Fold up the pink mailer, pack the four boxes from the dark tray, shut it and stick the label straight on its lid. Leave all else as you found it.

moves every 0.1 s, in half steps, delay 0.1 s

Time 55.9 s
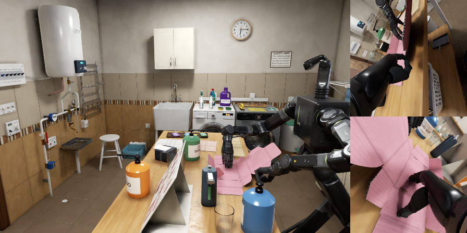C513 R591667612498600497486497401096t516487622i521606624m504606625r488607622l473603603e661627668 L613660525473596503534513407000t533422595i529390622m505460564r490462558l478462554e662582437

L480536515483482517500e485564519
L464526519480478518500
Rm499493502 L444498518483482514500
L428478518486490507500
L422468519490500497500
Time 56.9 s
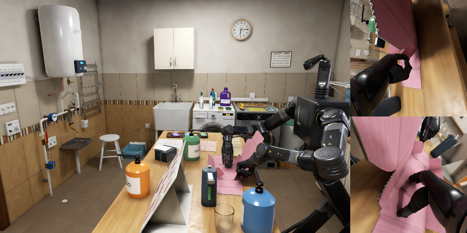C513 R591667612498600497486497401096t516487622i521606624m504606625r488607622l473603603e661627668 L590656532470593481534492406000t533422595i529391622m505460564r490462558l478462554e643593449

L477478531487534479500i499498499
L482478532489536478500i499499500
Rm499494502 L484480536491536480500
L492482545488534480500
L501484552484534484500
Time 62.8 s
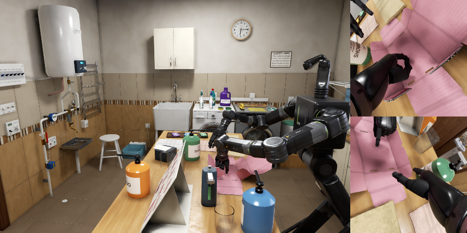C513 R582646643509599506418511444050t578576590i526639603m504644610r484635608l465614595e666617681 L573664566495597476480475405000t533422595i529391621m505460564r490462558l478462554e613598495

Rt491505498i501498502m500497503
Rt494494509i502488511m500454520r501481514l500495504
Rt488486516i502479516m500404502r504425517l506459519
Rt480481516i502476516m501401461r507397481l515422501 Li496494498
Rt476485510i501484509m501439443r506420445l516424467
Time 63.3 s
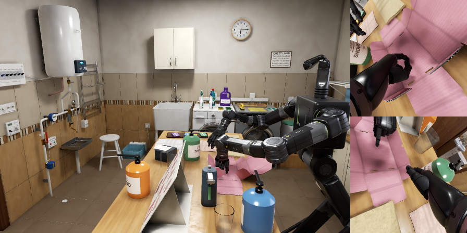C513 R582646643509599506418511444006t556595585i528630610m504601626r484617617l462612595e666617681 L573664566495597476480475405000t533422595i529390621m505460564r490462558l478462554e613598495

Rt484490505i500491505m501482458r504466446l505456453
Rt493496501i500494503 Li498497499
Rt499498500m500500493r500500493l504501487
R499500502500502500500t500498499m500501495r500501495 Li498498499
R491518511503514500500
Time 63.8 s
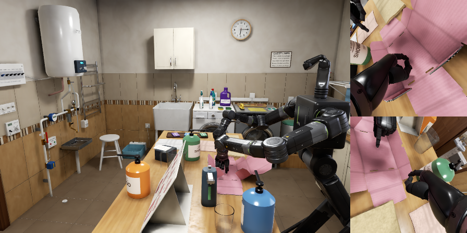C513 R582646643509599506418511444000t533579595i529611621m505539568r490537563l477538557e666617681 L573664566495597476480475405000t533422595i528388621m505460564r490462558l478462554e613598495

R481538520506526499500t500499500 Li498498500
R462552518507530495500 Li499499500
R445554507508528491500
R450552482506520487500
R466546462503512484500 Li499498499
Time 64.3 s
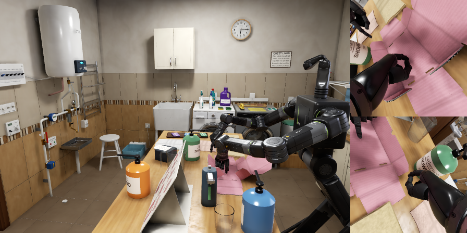C513 R575655646514599508409516461000t533578594i529610621m505540564r490538559l478537555e662619677 L573664566495597476480475405000t533422595i528389621m505460564r490462558l478462554e613598495

R496526455498506483500
R518504463496502483500 Li498499500
R535484480493490486500 Li498500500
R539476493490478490500i500499500
R530480504488470493500
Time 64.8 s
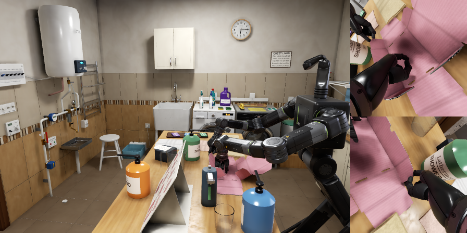C513 R575660638528596506411528464000t533578594i528610621m505540564r490538559l478537555e655619670 L573664566495597476480475405000t533422595i529389621m505460564r490462558l478462554e613598495

R515488507487464494500 Li499500500
R506494508487462497500
R503496505487462503500 Li499500500
R506498502490464510500i501500500 Li498501500
R508498499491466514500
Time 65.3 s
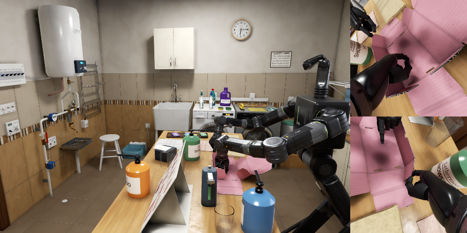C513 R579657639530595504427526437000t533578594i528610621m505540564r490538559l478537555e655617672 L573664566495597476480475405000t533422595i529389621m505460564r490462558l478462554e613598495

R508498494493466515500 Li498501501
R505496491494464516500 Li498502501
R501490477499464517500i502499501
R498484465506468518500
R495478447511480515500
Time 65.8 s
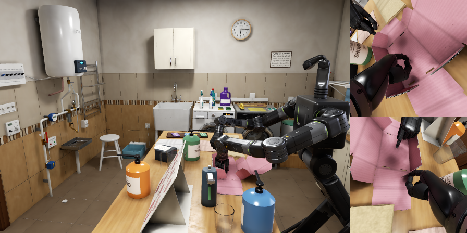C513 R579657637515599506447514416000t533578594i528610621m505540564r490538559l478537555e656618672 L573664567495597476480475405000t533422595i529390621m505460564r490462558l478462554e612598495

R494476435515496507500
R494484435511516499500
R496492442505530494500
R497502451499536492500i500502499 Li499501501
R494506457498538493500
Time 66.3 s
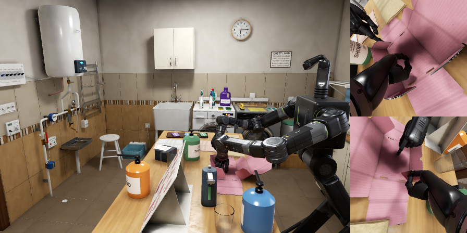C513 R578653624512598515445519419000t533578594i530608623m505540564r490538559l478537555e652618667 L573664566495597476480475405000t533422595i529390621m505460564r490462558l478462554e612598495

R491510461500538497500
R490512465501538498500i500503498 Li499502501
R488512474501532498500i500503498
R490510481501524498500
R500492497
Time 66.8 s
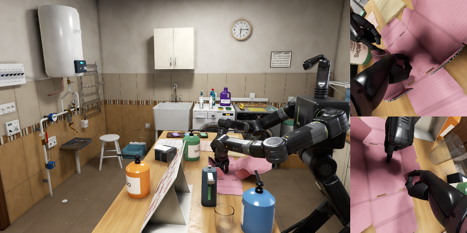C513 R576655615519598510425521438000t533578594i529609622m505540564r490538559l478537555e650621661 L573664566495597476480475405000t533422595i529390621m505460564r490462558l478462554e612598495

R515468513i500502500
R530444530501498506500 Li498503501
R541432541501492511500i499500500
R545438550502482517500i499500500
R545452552502476523500i500499500
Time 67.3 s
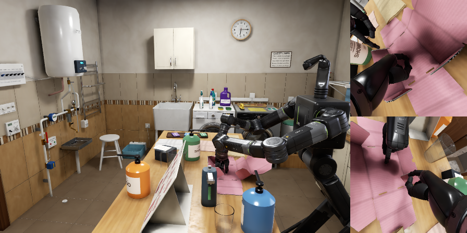C513 R580647618516598510421519442000t533578594i529611621m505540564r490538559l478537555e653620666 L573664566495597476480476405000t533422595i529390621m505460564r490462558l478462554e612598495

R561476552501474521500
R584494556498476519500
R600510554497478513500
R610514549498482509500
R612518540498484506500
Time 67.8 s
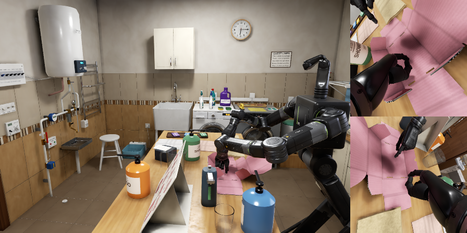C513 R596642632497599511431506427000t533578594i529610621m505540564r490538559l478537555e673620684 L573664567495597476480475405000t533422595i529390621m505460564r490462558l478462554e612598495

R613522533496488507500
R603532517500492513500
R592546501503498518500
R570566487500498526500
R551582482496496530500e598492495
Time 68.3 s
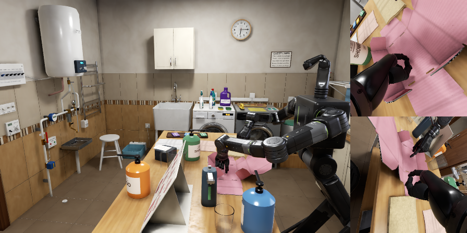C513 R620648638487599510438500421000t533578594i529610621m505540564r490538559l478537555e705611697 L573664567495597476480475405000t533422595i528390621m505460564r490462558l478462554e612598495

R529562487498496522500
R512528492500498510500 Li500502501
hold
hold
hold
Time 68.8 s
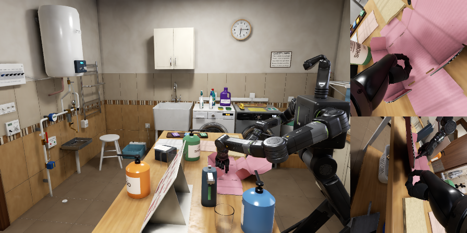C513 R629660636470595508441488420000t533578594i529610621m505540564r490538559l478537555e719610696 L573664567495597476480475405000t533422595i528390622m505460564r490462558l478462554e612598495

R488518495510508503500
R475532492521516509500
R457524493521518509500
R443500500515514507500
R431480503510506500500
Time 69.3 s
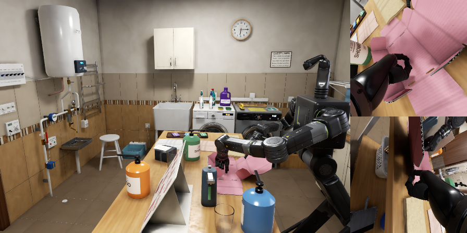C513 R626665635468593518436493424000t533578594i529610621m505540564r490538559l478537555e718622688 L573664567495597476480475405000t533422595i528391622m505460564r490462558l478462554e612598495

R425468503507498495500i499500501 Li500502501
R428464500505490488500
R435464494507484482500
R446468490511478480500i499501499 Li500502500
R456472484513472477500i499500500 Li500501500
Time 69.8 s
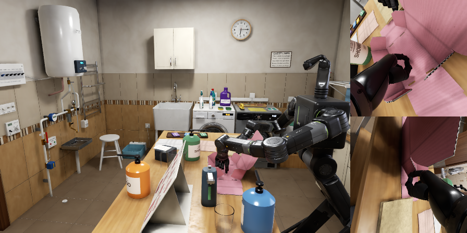C513 R608658636472593525437502422000t533578594i529609622m505540564r490538559l478537555e697626686 L573664567495597476480475405000t533422595i529390622m505460564r490462558l478462554e612598495

R464476484512470479500i499502499 Li500502500
R470476480509468479500
R475478477505468478500
R479478472503466477500
R483482468505466478500 Li499503501
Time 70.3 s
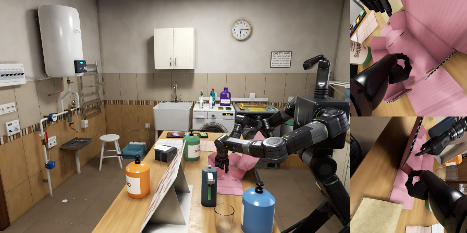C513 R599653632482594528462520410000t533578594i528609622m505540564r490538559l478537555e675623682 L573664567495597476480475405000t533422595i529390621m505460564r490462558l478462554e612598495

R486484457508466481500i500501499 Li499503502
R493486445513468485500 Li499504502
R502490434515472489500i501502499 Li499503502
R512508429514478493500 Li499502501
R519526433510486498500
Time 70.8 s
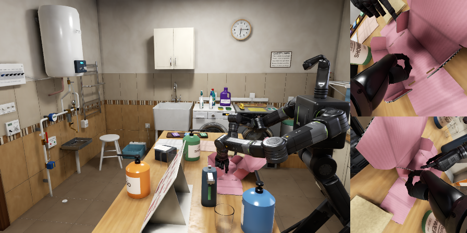C513 R597649621489594532492532405000t533578594i528609621m505540564r490538559l478537555e658619673 L573664567495597476480475405000t533422595i529390621m505460564r490462558l478462554e612598495

R519530451
R517522473
R510498498500504500500
R504472517500506500500
R497446529497510500500 Li498503501
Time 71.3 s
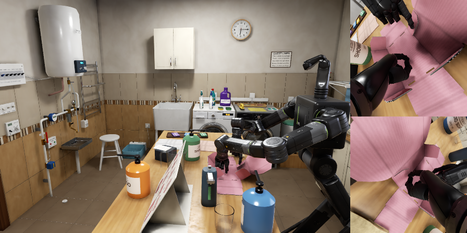C513 R600654611488593536498536407000t533578594i529611621m505540564r490538559l478537555e656622667 L573664566495597476480475405000t533422595i529390621m505460564r490462558l478462554e612598495

R493434533494514498500
R486440530488522493500i500499500
R480454528483528486500
R473464520483530483500 Li499503501
R467466512485532480500
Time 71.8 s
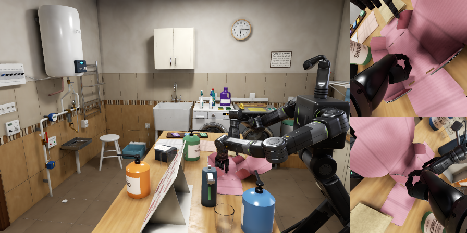C513 R598641618497595530485529406000t533578594i529610621m505540564r490538559l478537555e654617671 L573664567495597476480475405000t533422595i529390621m505460564r490462558l478462554e612598495

R457472493490532481500
R445474476492534481500
R435482457494534479500
R424486448494534479500
R418488443494534482500
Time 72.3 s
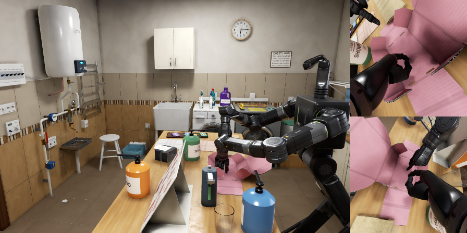C513 R587634615521596518463525410000t533578594i529610621m505540564r490538559l478537555e644613663 L573664567495597476480475405000t533422595i529390621m505460564r490462558l478462554e612598495

R419488447494532485500
R447492464496520492500
R477496487498508499500
Li498504502
hold
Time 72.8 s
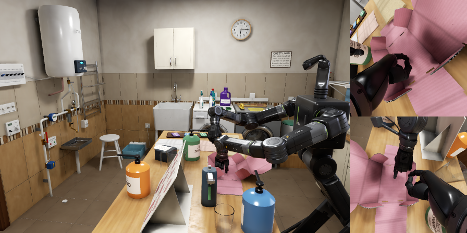C513 R572632604535593508448527419000t533578594i529610621m505540564r490538559l478537555e633605649 L573664566495597476480476405000t533422595i529389621m505460564r490462558l478462554e612598495

hold
hold
hold
Rt499494508i499500501m500499504
Rt497473524i496498502m500500523r500496511l501498504
Rt490436532i494495504m499526553r499507542l501499527
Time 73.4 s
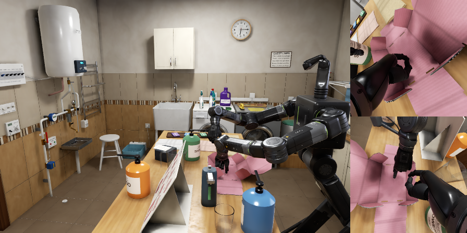C513 R572632604534594508448526419000t533577596i529610621m505540565r490538559l478537555e634605649 L573664566495597476480476405000t533422595i529390622m505460564r490462558l478462554e613598495

Rt487425522i494495502m499559555r496545562l497521550
Rt486440507i496497501r499571549l491558546 Li498504501
Rt490464496m500538510r500563521l492567521
Rt494483496i499501500m500519500r498533500l497543500
Rm500511500r499511498l501516495
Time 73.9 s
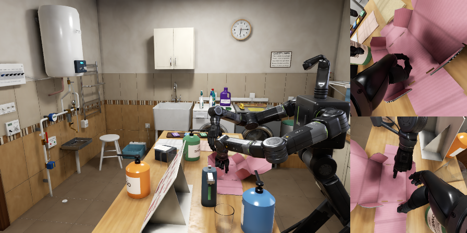C513 R572633604534594508448526419089t518496625i521605624m504595626r489596624l472584610e634605649 L573664567495597476480476405000t533422595i529390621m505460564r490462558l478462554e613598495

Rl501508496
hold
hold
hold
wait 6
R488506498500514497500t500510502i500491502m500496500r500495500l500497502e498488506
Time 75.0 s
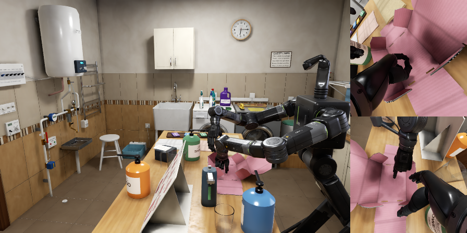C513 R572632604534594508448526419096t515488623i521606624m504606626r488607622l472605602e634605649 L573664567495597476480476405000t533422595i529390621m505460564r490462558l478462554e612598495

R477512497500530497500t500511502i500490502m500495500l500496502e495484509
R468518497501540496500i500492501
R470518496501542496500t500505500i500496500m500496500r500496500l500498501 Li499505502
R468520495501542496500t500504500i500497500m500496500r500496500l500501500
R468520495501542496500i500496500m500496500r500496500
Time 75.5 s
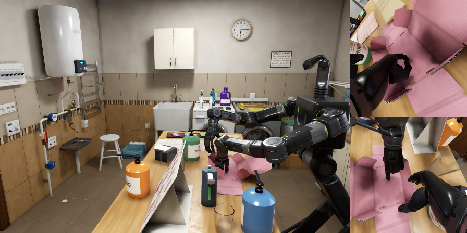C513 R567636603538593500431528433084t515499625i521596626m504601626r488602622l472601604e633603649 L573664567495597476480475405000t533422595i529390621m505460564r490462558l478462554e613598495

R470520496501542496500t500505500i500496500m500496500r500496500l500499501
R470520496498542496500i500496500m500496500r500496500l500496502
R471520497498540496500t500504500i500496500m500496500r500496500l500496502
R471520497498540496500t500504500i500496500m500496500r500496500
R475520495499538494500t500504500i500496500m500496500r500496500l500498501
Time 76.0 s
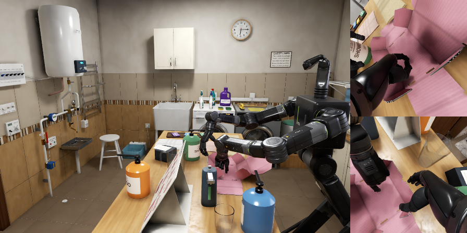C513 R559641602540591485413532461073t515505625i521590626m504595626r488595622l472598606e632604646 L573664567495597476480476405000t533422595i529390621m505460564r490462558l478462554e612598495

R481520495499534494500t500504500i500496500m500495500r500495500l500497501
R484518497498530493500t500503500i500496500m500495500r500496500
R487516497497528495500t500503500i500496500m500495500r500495500l501498501
R488516498497524495500t500503500i500496500m500495500r500495500l501496502
R491514498497522495500t500503500i500496500m500495500r500495500l501491502
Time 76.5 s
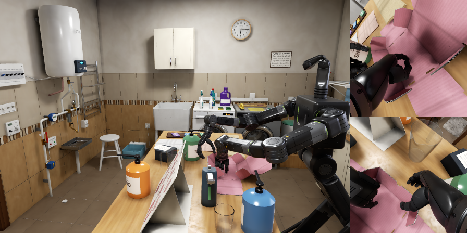C513 R554646600539588473408537487061t515510625i521584626m504588626r488588622l472595607e631605642 L573664567495597476480476405000t533422595i529390621m505460564r490462558l478462554e613598495

R492512501496520492500t500503500i500495500m499495500r500495500l500496501
R493512499498520493500t500503500i500495500m499495500r500495500l500496500
R494512501497518495500t500503500i500495500m500495500r500495500l500495500
R496512499497514495500t500503500i500494500m500494500r500495500
R497512497498510496500t500504500i500494500m500494500r500495500l500494500
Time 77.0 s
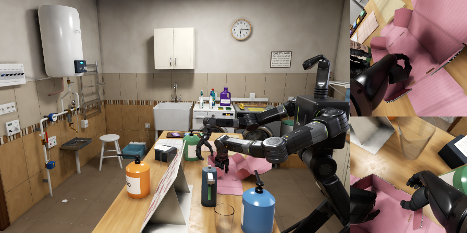C513 R552649599538585464409541501051t515514625i521577626m504581626r488581622l473587609e631605639 L573664567495597476480476405000t533422595i529390621m505460564r490462558l478462554e613598495

R498512496498508499500t500504500i500494500m500494500r500495500l500495500 Li498504502
R501514496498506499500t500504500i500494500m500494500r500495500l500495500
R503514497t500504500i500494500m500494500r500495500l500494500
R508516494t500504500i500494500m500494500r500495500l500495500
R512520492t500505500i500494500m500494500r500495500l500495500 Li498503501
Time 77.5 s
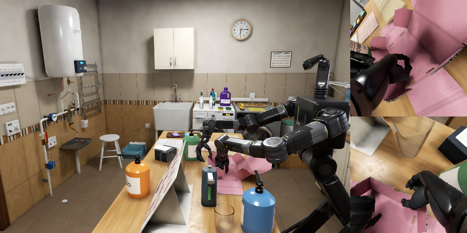C513 R551653598538583459411544507035t515519625i521567626m504571626r488573622l473577609e631605637 L573664566495597476480476405000t533422595i529390622m505460564r490462558l478462554e613598495

R515520491t500505500i500494500m500494500r500495500l500495500
R515518491t500505500i500494500m500494500r500495500l500495500
R516516493t500505500i500494500m500494500r500495500l500495500 L503506497
R514512493t500505500i500494500m500494500r500495500l500495500 L503494497i498504501
R510506498t500505500i500493500m500494500r500495500l500495500 L503456497i499504501
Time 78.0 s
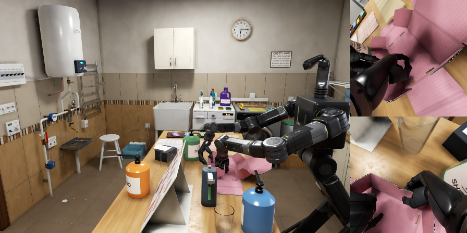C513 R554658596538583459411544507019t515526625i521558626m504562626r488565622l473569609e633610638 L573664566495597476480475405000t533422595i528390621m505460564r490462558l478462554e613598495

R507502498t500505500i500494500m500494500r500495500l500495500 L501412496
Rt500506499m500494499r500495500l500495500 L501388496500498500500i501498499e487446487
Rt500506500i500497499m500494499r500495500l500495500 L502394491503494497500i501497499e491446482
Rt500505500r500495500l500495500 L501414477507484488500i501497499e499466476
Rt500501500i500498499m501500500r500494500l500495500 L499434463512476482500e507486467
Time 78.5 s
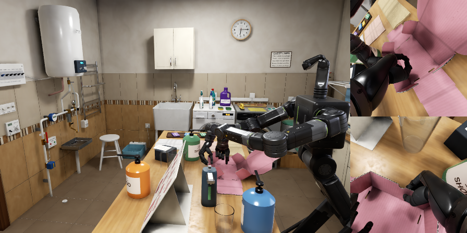C513 R555659595538583459411544507003t515534624i521551626m504552625r488557622l472561609e634611639 L573645565496597474482474405000t533422595i528392622m505460564r490462558l478462554e611589492

Rt501511496i500493498m500499499r500491500l500491500 L497450453518470476500e516498456
Rt502521491i499489495m500496497l500491500 L497460451519470477500e517500454
Rt503529487i499486494m500494497 L498462449519472477500e520502454
Rt503526488i498483492 L500466453518474478500e520502457
Ri499482492m501494498r501495497 L502478473511484486500
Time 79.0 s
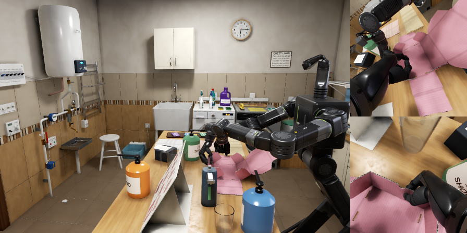C513 R555659595538583459411544507000t515537623i520550625m504550624r488549623l472550609e634611639 L572632555518598490501489401000t533422595i528390621m505460564r490462558l478462554e615587480

Rt503524489m501494497r501494497 L502490491505494494500
Rr501495497
Rt502525489i497483492
hold
hold
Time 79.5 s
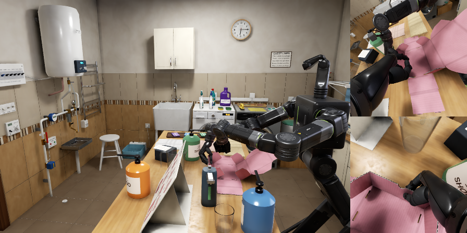C513 R555659595538583459411544507000t516536624i522549625m505549624r488547622l472549609e634611639 L573630551525597497507495400000t533422595i528390621m505460564r490462558l478462554e616587477

Rt502526489r500497498
R506498502 L507498501
hold
L507498501
hold
hold
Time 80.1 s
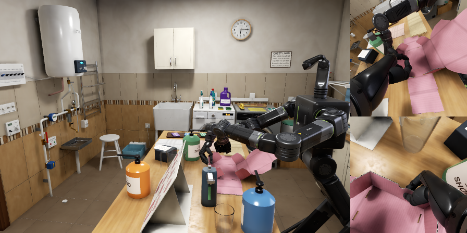C513 R555659596538583459411544507000t516537624i521549625m505549624r487548621l472549609e634612639 L573630551525597497507495400000t533422595i528390621m505460564r490462558l478462554e617587476

hold
R502496501 Lt500502502
Lt499516516i498501501m500502511r500501503l500501501
Lt494542529i495503502m500490540r500501528l502505514
Lt487567528i493507503m499459557r498480556l500495540
Lt486567516i495505503m499435548r497437558l496461552
Lt487551501i497502501m499444522r498435536l491430533
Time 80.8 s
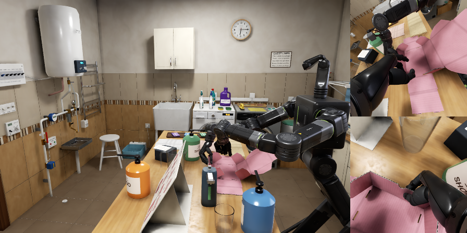C513 R555659595538583459411544507000t516537624i521549625m505549624r487548621l472549609e634612639 L573630551525597497507495400021t528458622i524393623m505452603r490465587l478468571e617587476

Lt493528496i499499500m499469503l496443510
Lt496514496m500489499r500483498l497472496
Lm500495500r500490498l500491496
hold
B499498504
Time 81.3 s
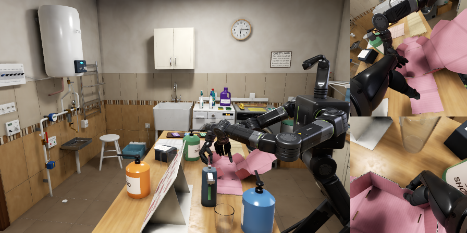C513 R555659595538583459411544507000t516537624i521549625m505549624r487548621l472549609e634612639 L573630551525597497507495400096t515511623i521394624m504395625r488397622l473401605e617587476

Ll500498499 B494492515
B486482533
B480473549
Ll500499500 B476467560
Rt501525489r501496498 B474465564
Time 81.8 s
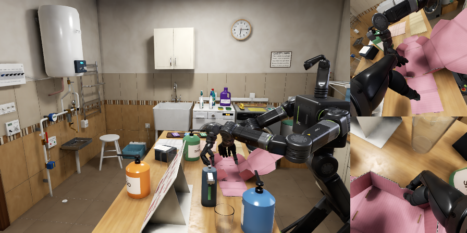C513 R559659588541583463410544499000t516537624i521549625m505549624r487548621l472549609e634612640 L581630546525597499516495401096t515512623i521394624m504393626r488393621l472397603e631587475

R502500501 Ll500499500 B474465564
B478470556
B483477544
B490486527
hold
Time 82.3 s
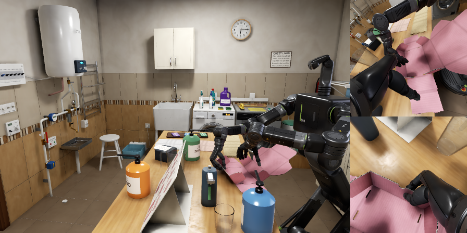C513 R572659576548583471412544482000t516537624i521549625m505549624r487547621l472549609e635611639 L602629538524597504535495407096t515512623i521394624m504393626r488393621l472396602e666587479

hold
hold
hold
hold
hold
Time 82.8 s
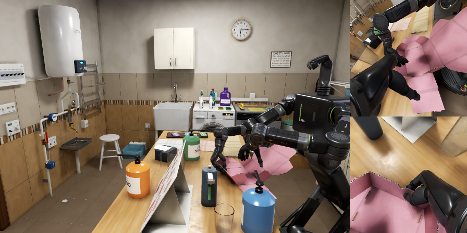C513 R573660573549583473413544479000t516537624i521549625m505549624r487547621l472549609e634612639 L604630536525597505538495408096t515512623i521394624m504393626r488393621l472396602e669587479

hold
hold
hold
hold
hold
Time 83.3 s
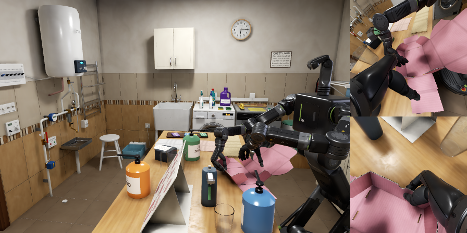C513 R573659573549583473413544479000t516537624i521549625m505549624r487547621l472549609e635612639 L604630537525597504538495408096t515512623i521394624m504393626r488393621l472396602e669587479

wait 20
Rt500525489m500494497r502495498
hold
Rt500523490 Lt500497501i500502501m500501500r500501500
R503498503499500502500t500512496i499492497m500497498r500498499 L504502498502494494500t500490502i500509502m500506500r500507500l500504502
R505498504499498504500t501500500i500501500m501500500r499500500 L508508491510486485500i500509501m500512499r500512500l500508504
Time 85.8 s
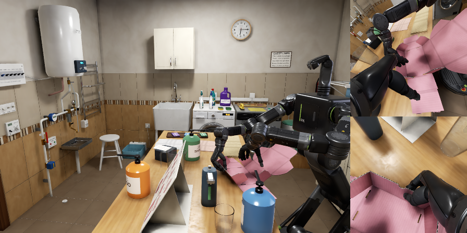C513 R573659573548583473413544479000t515537624i521549625m504549624r488547622l472549609e635612639 L604630537525597505538495408096t515511623i521395624m504394626r488394621l472396602e669587479

R506498505499498507500t500499500m500501500r499501500l500501500 L511514483515478479500m500511500r500511500
R509498505498498512500t500499500i500503501m500502500r500502500l500502500 L514516483518474476500t500496500i500503500m500505500r500505500
R509498508499498514500t500499499i500506501m500503500r500503500l500503500 L515516481518474476500t500499500i500501500r500502500l500503501
R511498509499496517500t500498499i500506501m500504500r500504500l500504500 L515516481519474477500t500493501i500504501m500502500
R511496509499494517500t499492500i500515499m500512501r500510500l500512500 L514516480521472478500t500499500i500502500m500502500
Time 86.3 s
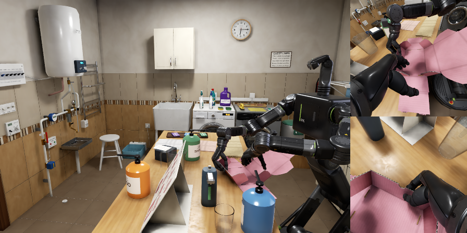C513 R574659574541587473410536477003t516534624i521552626m505551624r487550622l472551609e636615644 L607633533540589523555498416082t515501625i521405626m504405625r488405621l472405606e672591477

R512496507496494517500t499487501i500522498m500515501r500519500l500519500 L515518479521470481500t500494500i500502500
R512496507496494517500t499483501i500523498m500519501r500523501l500520500 L516516477521468484500t501485500i500507500m500504500
R512498507496496517500t500482500i500519499m500519500r500522500l500519500 L519514477520468485500t500501500i500499500m500501500
R509498508497496516500t500482500i500516500m499519500r501515500l499520500 L520514475520468488500t500506499i500498499m500499500l501502501
R508502506499496514500t500482500i500516500m499520500r500517500l501517499 L522514474520468491500i500496499
